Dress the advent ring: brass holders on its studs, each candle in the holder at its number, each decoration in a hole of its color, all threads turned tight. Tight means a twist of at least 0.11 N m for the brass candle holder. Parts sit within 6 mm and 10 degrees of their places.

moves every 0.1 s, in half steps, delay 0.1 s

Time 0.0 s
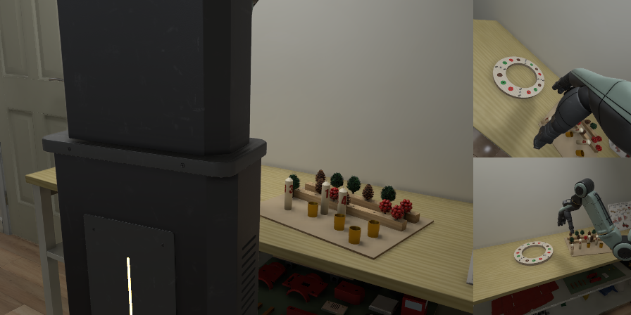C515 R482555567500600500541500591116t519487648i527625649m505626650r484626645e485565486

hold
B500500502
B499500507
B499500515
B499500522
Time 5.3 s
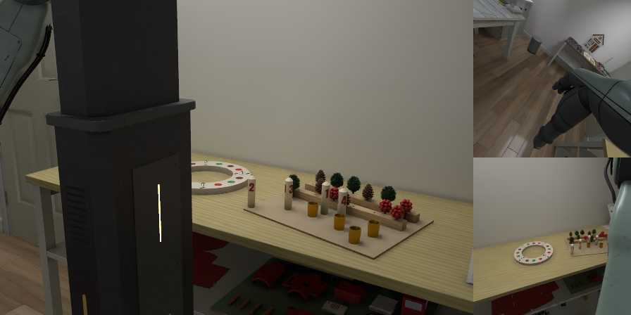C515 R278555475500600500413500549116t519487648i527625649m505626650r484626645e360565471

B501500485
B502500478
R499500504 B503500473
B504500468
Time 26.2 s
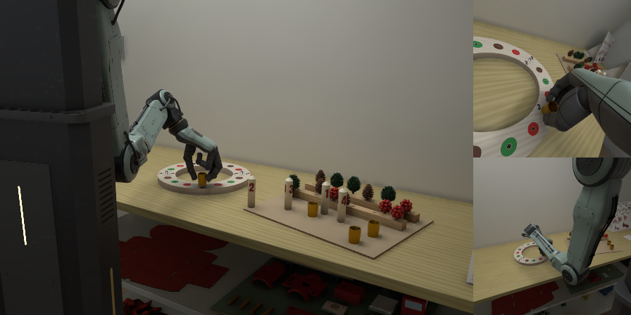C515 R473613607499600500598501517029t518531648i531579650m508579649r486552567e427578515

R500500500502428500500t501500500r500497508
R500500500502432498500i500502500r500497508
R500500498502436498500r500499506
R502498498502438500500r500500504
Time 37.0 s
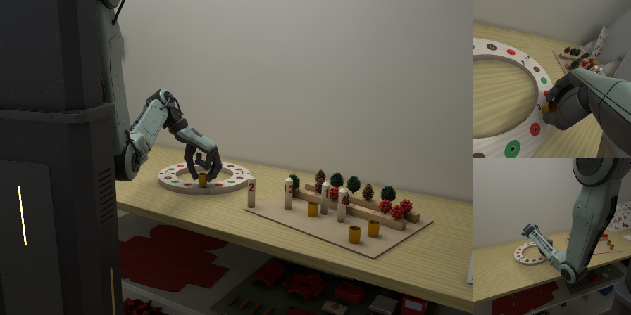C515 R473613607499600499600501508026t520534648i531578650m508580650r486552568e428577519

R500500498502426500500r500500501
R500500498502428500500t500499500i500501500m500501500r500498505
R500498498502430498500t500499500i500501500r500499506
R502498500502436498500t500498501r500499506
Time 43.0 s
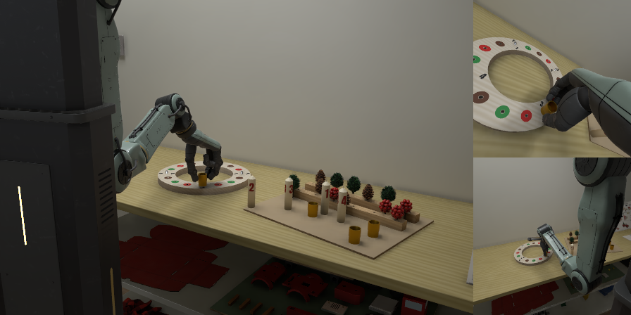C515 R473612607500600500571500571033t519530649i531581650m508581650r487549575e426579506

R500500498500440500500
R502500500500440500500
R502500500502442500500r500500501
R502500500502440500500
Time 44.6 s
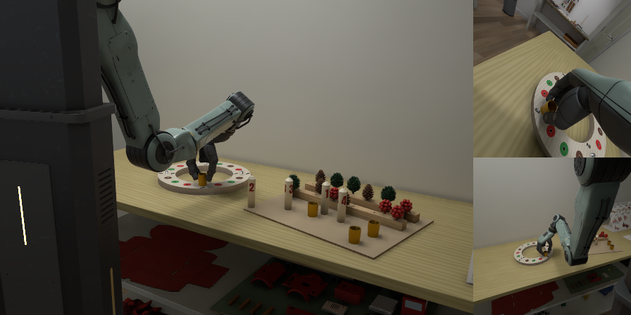C515 R474612607500600501415500553024t520534649i531577651m508576650r487548579e448572531

R500500498t500503499i500497499m500499499
Rt501509498i499494498m500497498r500500498
R500500500498508500500t501514496i499491498m500494497r500500496
R500500500498520500500t501512497i499493498
R500500498500538500500t501512497i499493498r500500497
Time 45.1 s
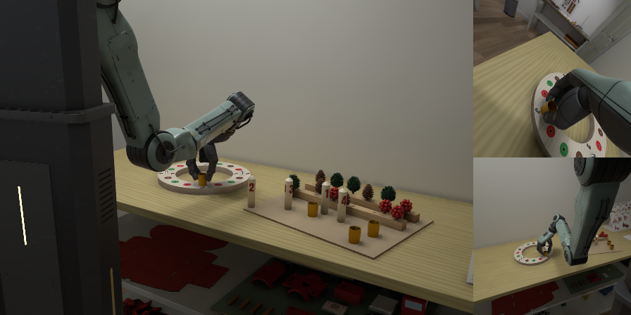C515 R474613607500600500418500557021t519536648i531576650m508575650r487549576e447573530

R500500498500558500500r500500497
R498500498500570500500t502513497i499492498r500500497
R498500500500574500500t503514496m499493497r500501497
R498500500500576498500r500501497
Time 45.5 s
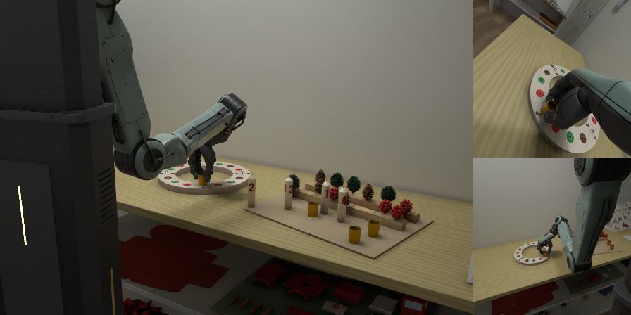C515 R474613607499600499456500590021t519536648i531576650m508575649r487549572e438577519

R498500500500576498500r500501497
R498500500502574498500
R498500500502570498500m500494498r500501498
R496498501500566498500
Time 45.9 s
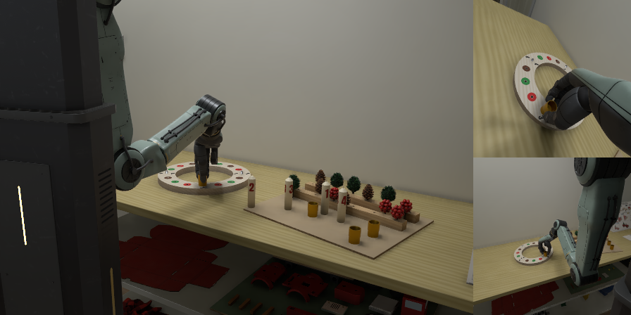C515 R474613607500600500504500600020t519536648i532576650m508575649r487550569e428578509

R498500502500562500500
R498500502500560500500i498492498r500501499
R498498502500560498500
R498500502500560498500
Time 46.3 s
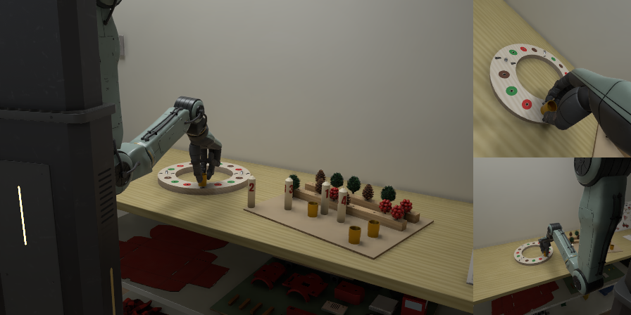C515 R474613607499600500554500584020t519536648i531575650m508575649r487551568e425579505

R498500502500560498500
R500500502500562500500
R499500504498564500500
R499500504498568500500
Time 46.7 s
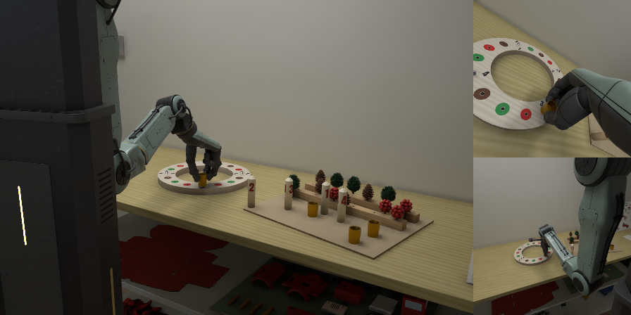C515 R473613607499600501583500555020t519536648i531575650m508575649r487551568e426578508

R500500502498574500500
R500498502498576500500t505515496
R499498504498574500500
R502498502498562500500
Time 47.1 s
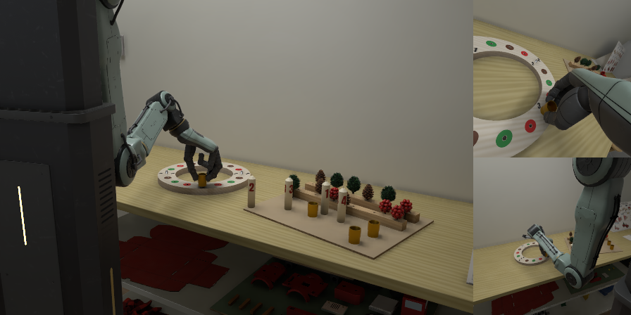C515 R473613607500600501600500497021t519536648i531575650m508574649r487551568e428577521

R502498502498544500500t504513497i499494498m500495498
R500498502498526500500t501505499i499497499m500498499
Rt499500500i500501500m500501500
R500498502500494502500t500499500
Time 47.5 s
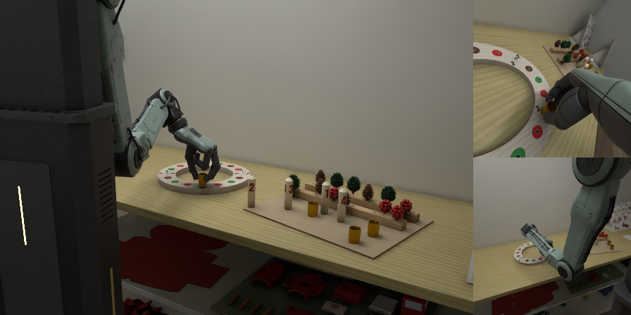C515 R473613607501600500597499475022t519535648i531576650m508575649r487551568e429575528

R500500500500480502500m500501500
R500500500500462500500t500499500i500501500
R500500500500444500500t500498500i500502500m500502500
R500500498500432500500t500496500i500503500m500504500
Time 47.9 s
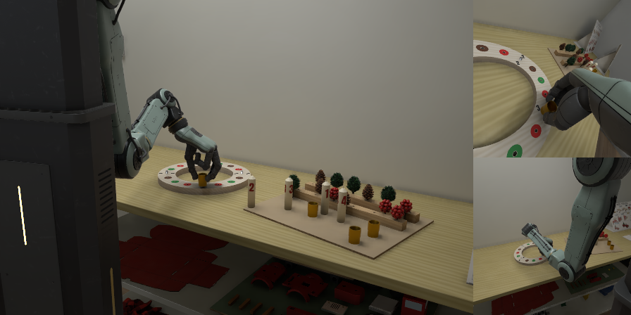C515 R474613608500600500600500496025t519533648i531577650m508577650r487551568e428577521

R500500498502426500500t500497500
R500500498502426500500t500499500i500503500m500503500r500498504
R498500498502430500500r500499506
R500500500502434500500r500499506
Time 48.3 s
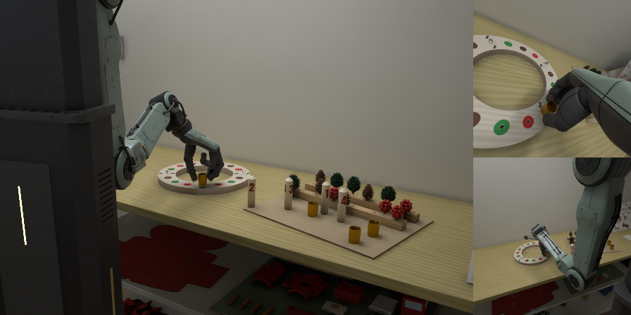C515 R474612607500600499587501549032t519530648i531581650m508581650r487550570e426578508

R500500500502438500500t501500500r500499507
R500500498502440500500r500499506
R500502498500440500500r500499504
R502500500500440500500
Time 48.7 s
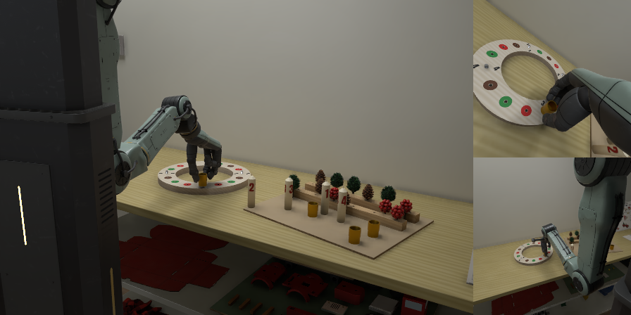C515 R473613607500600500555500583032t519530648i531582650m508581650r487549578e426579505

R502500500502440500500
R500500500502440500500r500500501
R500500498500438500500
R502500498500434500500
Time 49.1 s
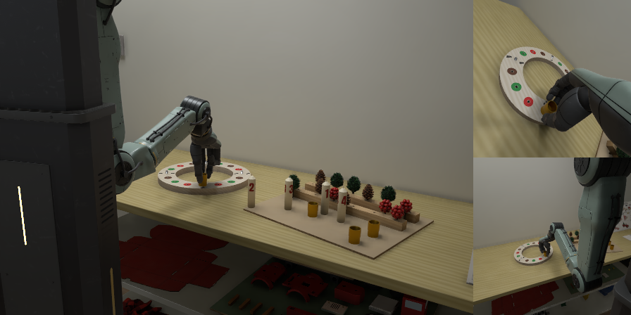C515 R473613607500600500512500599032t520530648i531582650m508581650r487549580e429578509

R502502500500430500500
R502500500498426500500
R502500500498424502500i500498500
R502500500500422502500i500499500
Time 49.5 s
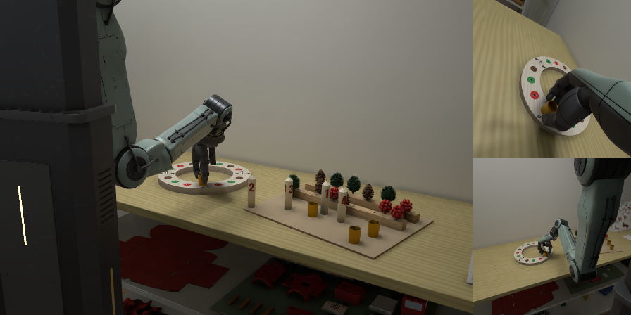C515 R474612607501600500459500591032t520530648i531582650m508581650r487549580e439576519

R502500500500422500500t500505499i499497499m500498499r500500499
R500500500498436500500t500502500i500497500m500498500r500499500
R500500500498456502500t500504500i500495500m500496500r500499500
R498500500498476502500r500500501
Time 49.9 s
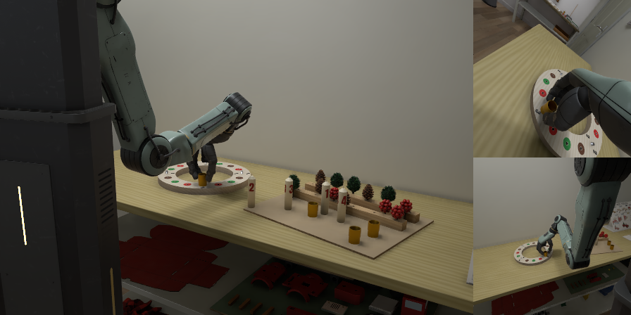C515 R474613607500600501419500559027t520533648i531579650m508580649r487548580e448573530

Rt500503501i499500500m500496501r500501500
Rt500500501m500496500
Rt500501499i500497499m500500499
Rt501507498i500494499m500498498r500500498
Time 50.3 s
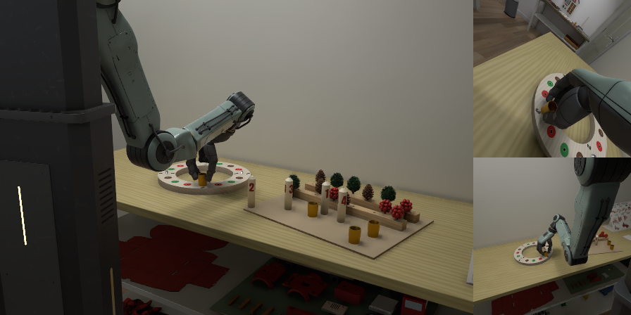C515 R474612607500600500415499553024t520534649i530578650m508577650r487549580e448572531

R500500500500510500500r500500496
R500500500500524500500m500497499
R500500500500544500500t501508498i499495499m500496499r500500496
R500500498500564498500t501509498r500500497
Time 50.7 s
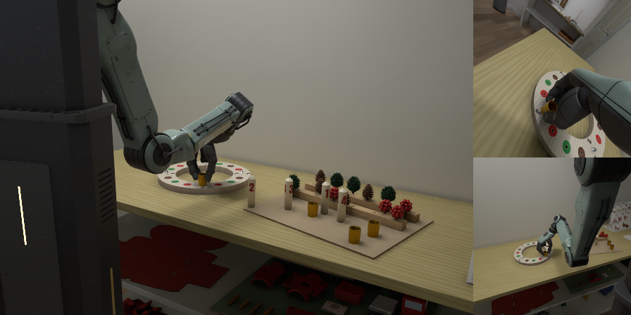C515 R474613607499600500427500568022t520536648i531576650m508577649r487549575e445574527

R500500498500572498500r500500497
R500500500500574500500t501510497i499493498m500495498r500501497
R500500500500576500500t501512497m500494498r500501497
R500500500500574498500t501513496i499492497r500501497
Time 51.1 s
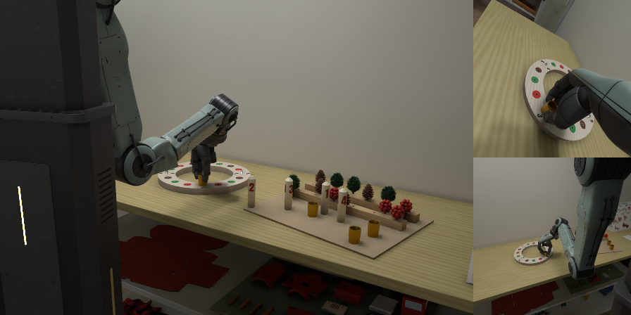C515 R474613607499600500475500597021t520536648i531576650m508576649r487550571e434577515

R498500500500572498500r500501497
R498500500500568498500
R500500500500564500500i498493498r500501498
R500498500500562500500
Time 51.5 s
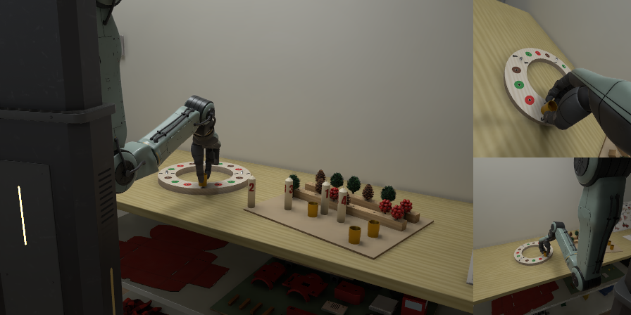C515 R474613607499600500526501597021t519536648i531575650m508576649r487551568e427578507

R500498500500560498500
R498500500500560498500
R500498500500560500500
R500498500500560500500
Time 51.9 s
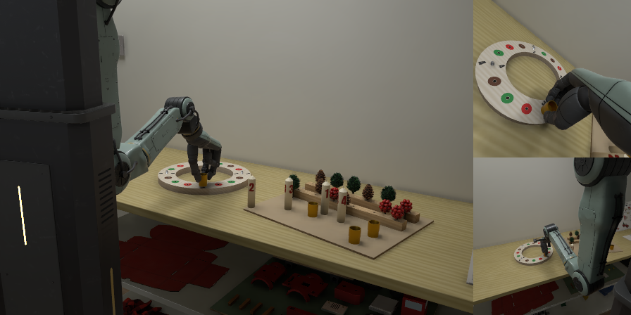C515 R474613607500600500566500575021t519536648i531576650m508576649r487551567e426579505

R500500500500562500500
R500500500500566500500
R498498500498570500500t503513497r500501500
R500498500498572500500
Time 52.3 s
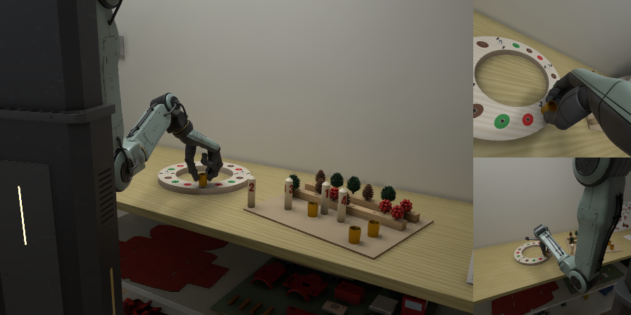C515 R473613607500600500594500534021t520537648i531576650m508576649r487551567e427578512

R500500502500574500500
R500498502500572500500
R500498502498556502500
R500498502498538502500t501509497i499494498m500496498
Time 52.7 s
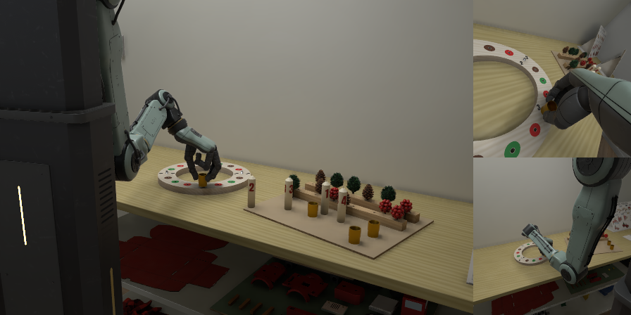C515 R473613607500600500599500484021t520536648i531576650m508576649r487552567e429576526

R500498500500520502500t500503500i500498500m500499500
Rt500499500i500501500m500501500
R500498500500490500500
R500500500500474500500t500499500i500501500m500501500
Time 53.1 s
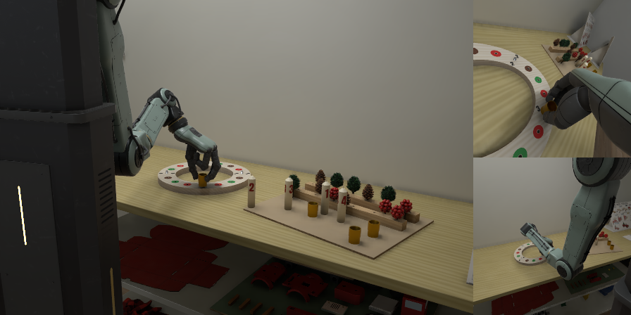C515 R473612607500600500597500478024t520535649i531577650m508578650r487552567e429576528

R500500500500454500500i500501500
R500500498500436500500t500497500i500503500m500503500
R500500498500428500500m500504500
R500500498502426500500i500503500r500499501
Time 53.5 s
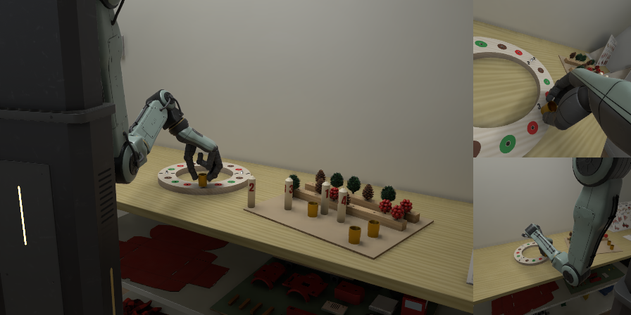C515 R473612607500600499598500521029t520532649i531580650m508581650r487552567e428578516

R500500498502428500500t500499500m500501500r500498505
R500500498502430500500t500499500r500497508
R500500500502434500500r500497508
R500500500502438500500r500499506
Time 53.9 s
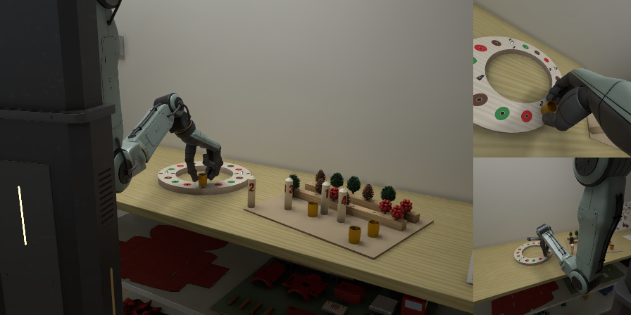C515 R473612607500600499574501568032t520531649i531581650m508582650r487549575e426579506

R500500498502440500500r500500504
R502500498502440500500
R502500500500440500500
R502500500500440500500r500500501
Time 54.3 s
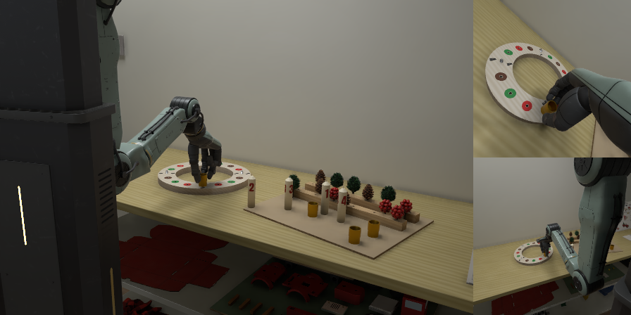C515 R474612607500600500536500593032t520531649i531581650m508582650r487549579e426579506

R502500500500440500500
R500502500500438500500
R500500500500432500500
R500500498500426502500
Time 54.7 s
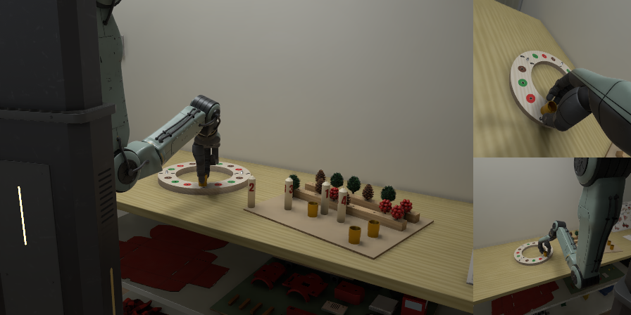C515 R474613607501600500481500598032t520531649i531581650m508582650r487549580e431578512

R502500500500422502500
R502500500500422500500i500499500
R502500500498420500500t500501500
R502500500498420502500t500505499i499497499m500497499r500500499
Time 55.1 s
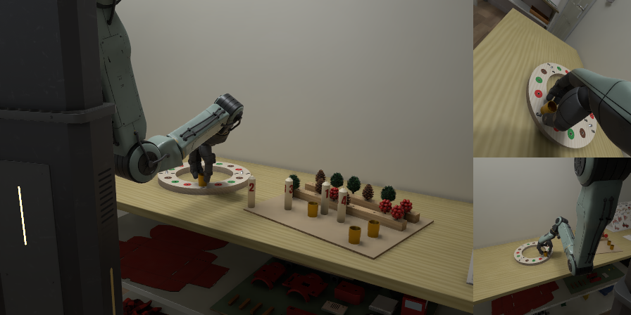C515 R474613607501600501434500575031t520531649i531581650m508582650r487549580e443575524

R500500500498432502500t500501500i500498500m500498500r500499500
R500500500498452500500t500503500i500495500m500495500r500499500
R500500500498472500500t499502500r500500501
R500498500t500503500i500495500m500495500
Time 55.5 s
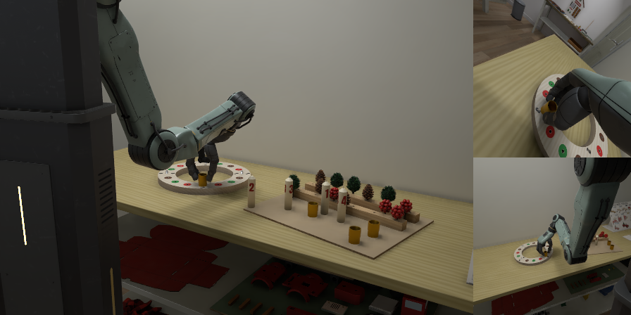C515 R474613607500600501411500545024t520534648i531577650m508577650r487548580e450571533

Rt500499500i500498500m500499500
Rt501505499i499497499m500498499r500500498
Rt501512497i499494498m500495498r500500496
R500500500500510500500t502519494i498490496m499491496
R500500500500524500500t502523493i498488496m499489495r500500496
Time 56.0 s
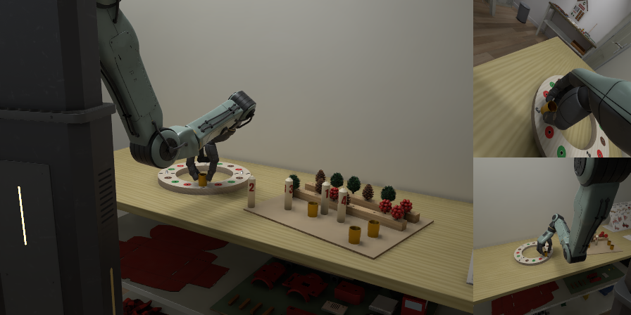C515 R474613607500600500411500545021t520536648i531576650m508576650r487548577e449571533

R500500500500542500500r500500497
R500498500500562500500t502523493i498487496m500489496r500500497
R498498500500574500500r500500497
R498500500500578500500r500501497
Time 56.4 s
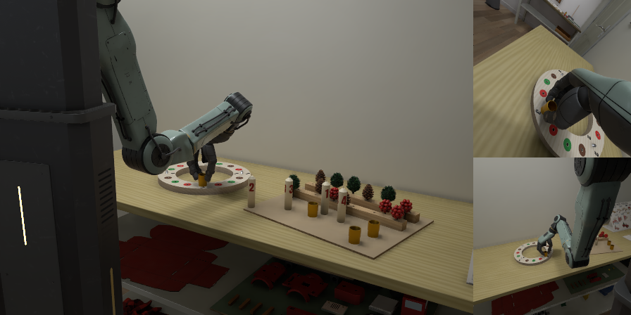C515 R474613607500600499434500575020t520537648i531575650m508575649r487548573e442575523

R498500500502578498500
R498500500502576498500r500501497
R498500500500574498500
R498500500500570500500
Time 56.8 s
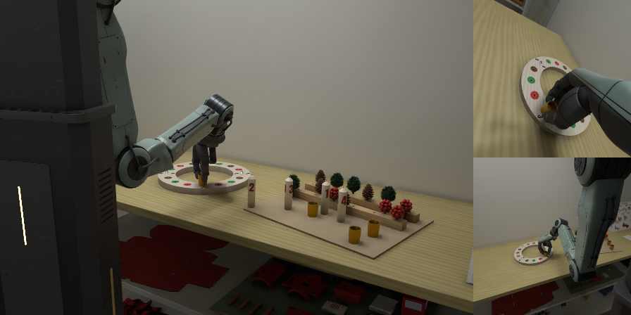C515 R474613607500600500486500599020t519537648i531575650m508575649r487550570e431578511

R498500500500566500500t503523492r500501498
R500500500500562498500
R500500500500560498500
R498500502500560500500
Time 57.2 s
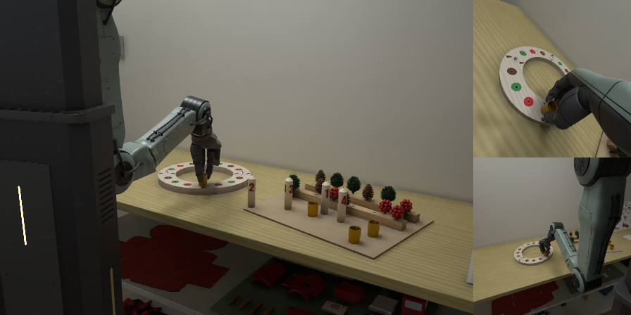C515 R474613607500600500535500594020t519537648i531575650m508575649r487551567e426579505

R498498502500558500500
R500498500500558500500
R500500502500562500500
R500500502498564500500
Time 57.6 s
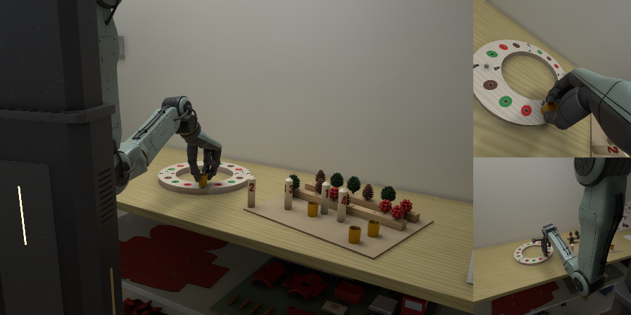C515 R474613607500600500572500569020t519537648i531575650m508575650r487551567e426579506

R500500500498568500500
R500500500500572500500
R500498500500564500500t507523493i498489497r500501500
R500498498498548500500
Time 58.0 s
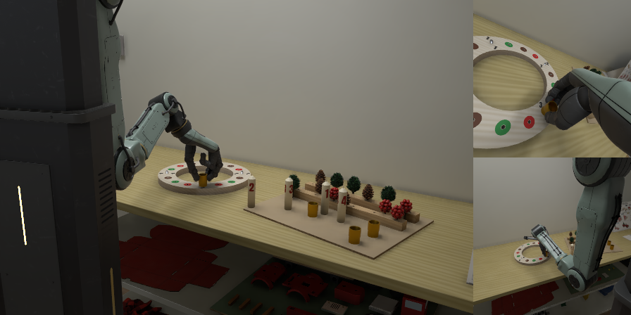C515 R473613608500600501597500524019t515537648i531573649m508577650r487551567e427578515

R500498498498528500500t511523493m499487495
R500498498500512502500
hold
Rt513523492i497490496m499487494
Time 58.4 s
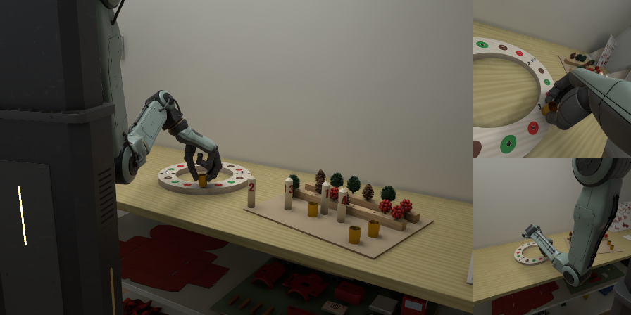C515 R473613607500600501600500507019t514537648i532573650m508576650r487551567e428577519

Rt513522493
R500498500500502500500t506511498i498495499m500494498
R500498498500504500500t499500500i500500501m501500500
R500498498500502500500m500501500
R500500498498494500500t500500499i500500499m500501500
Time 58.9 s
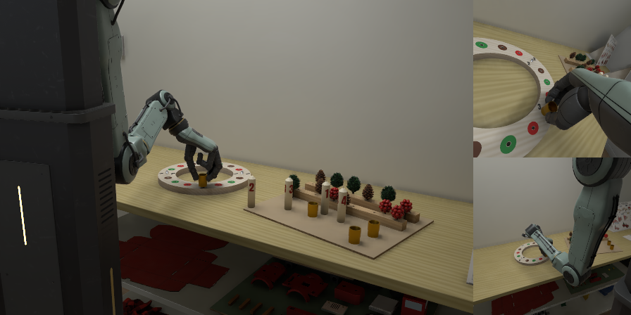C515 R474612607500600501600500506022t514535648i532574651m508577650r487551567e428577519

R500500498498492500500t501500500i500501499m500501500
R498500498500496500500t501499500i500502499m500502500
Rt501495500i500506500m500505500r500499501
R500500500t503493500i499510500m500506500r500498506
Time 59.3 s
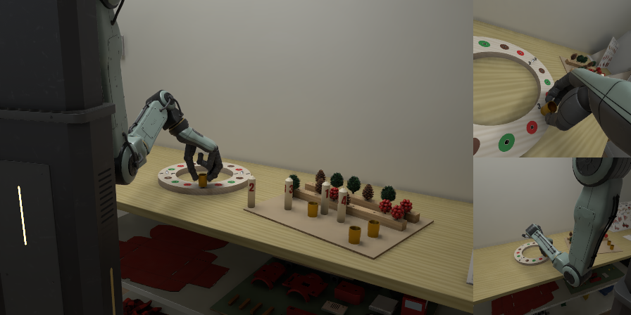C515 R473613607500600500599500510025t514534648i532577650m508579650r487551567e428578518

Rt504495501m500504500
Ri499503500r500499507
R500494500r500499506
R500476500t501500500r500499505
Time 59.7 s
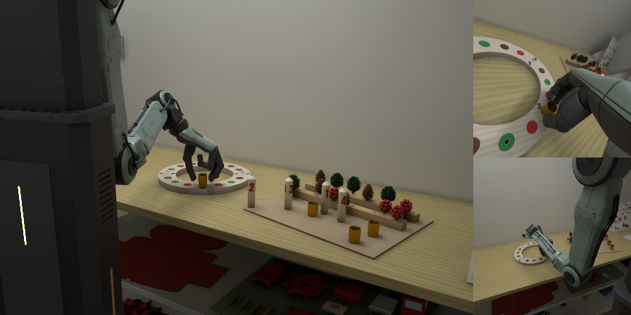C515 R473612607500600500599500510038t518528649i531585650m508584650r487549575e428578518

R505456497t501499500i500501500m500501500r500499503
R518440489500506500500r500500502
R537436476500514500500t501499500
R559444462500520500500
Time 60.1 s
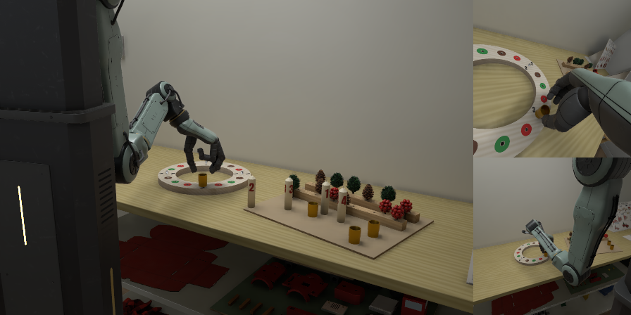C515 R476602605500600501600500507039t519527649i531585650m508585650r487548579e429577521

R578458451498526500500
R587474442498530500500
R591484441498532500500
R591492441500532500500
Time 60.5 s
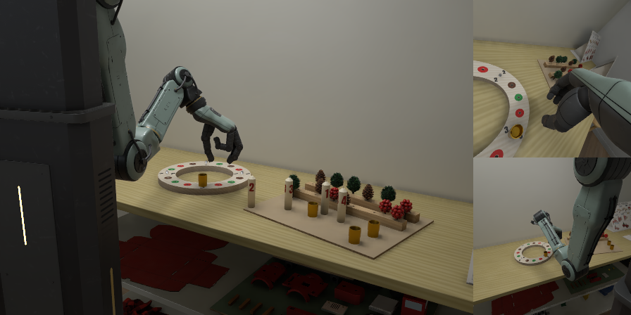C515 R493594594500600500599500487039t519527649i531585650m508585650r487548580e434576524

R591498441498532500500
R592500439498532498500
R592500439498530498500
R592500439498528498500
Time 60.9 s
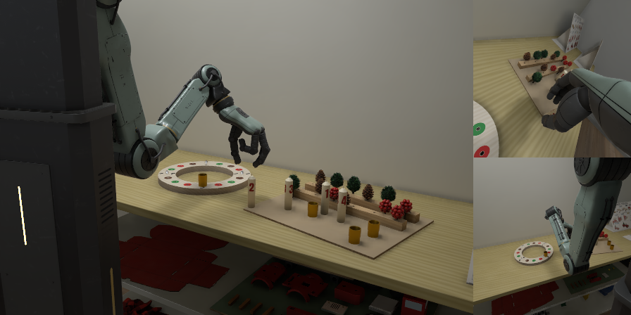C515 R514593581499600501593501464040t519527649i531585650m508585650r487548580e441575526

R593500441498528498500
R593500441498528500500
R591500441500528498500
R591502441500526498500
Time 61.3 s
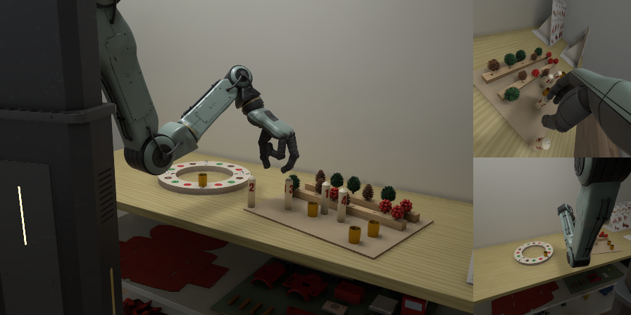C515 R534593568499600500583501445040t519527649i531585650m508585650r487548580e452572528

R585506444498524498500
R571514453498518498500
R552528466498514498500
R527546482
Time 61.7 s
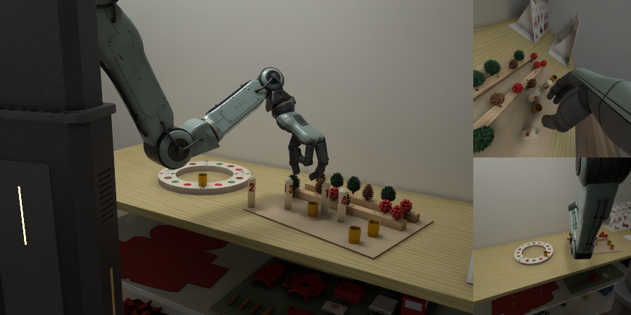C515 R551595557499600501574501432040t519527649i531586650m508585650r487548580e461569529

R509562495
R500560500
R498546502
R500524502
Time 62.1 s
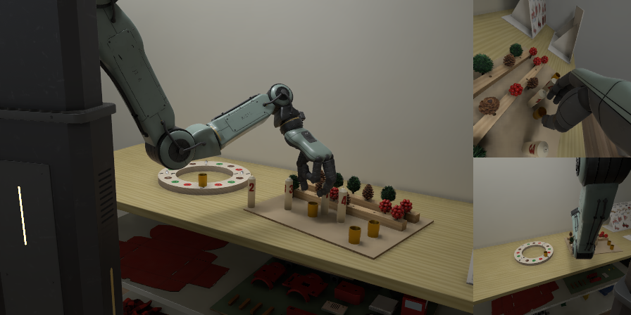C515 R553607556500600500572500431040t519527649i531586650m508585650r487548580e459570527

hold
hold
R498502500
R498510500
